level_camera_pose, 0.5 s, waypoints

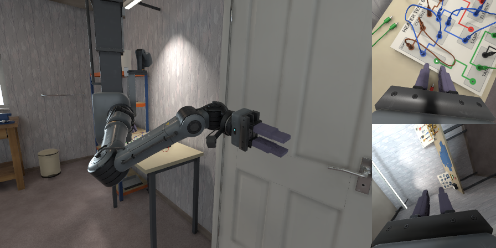R 210 123 391, 58 16 -80, 11 96 27, 25. L -499 446 1786, 46 87 -17, -50 10 -86, 26. Base. Camera 1355, 0 20 98, 100 -2 0
R552531348558516420511596527025 L375612697546587483450510414026 B500500500

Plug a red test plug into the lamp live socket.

L350612711529595485454500411026
